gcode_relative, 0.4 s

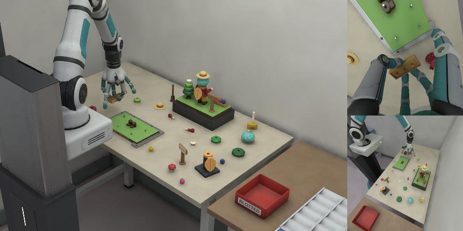R 494 259 90, 0 0 -100, -6 100 0, 27, tips 0 -22 146, 89 -29 145, 12 17 146, -12 17 146, -89 -29 145. Base. Camera -803 -1252 1176, 64 57 -51, 67 -74 2

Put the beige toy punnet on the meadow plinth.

G91 G1 X-28.2 Y-26.2 Z-2.6 A0.0 B0.1 C27.9 S12.0
M100 (middle) 1.1 -0.7 0.5
M100 (ring) -1.3 -1.1 0.0
